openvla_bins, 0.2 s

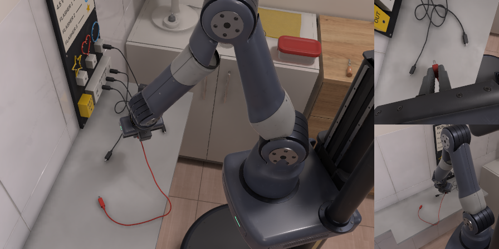R -143 25 1134, -20 29 94, 93 -24 27, 11. Base. Camera 990, 4 -65 -76

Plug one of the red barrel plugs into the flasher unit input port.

127 105 142 130 102 98 0 128 128 128
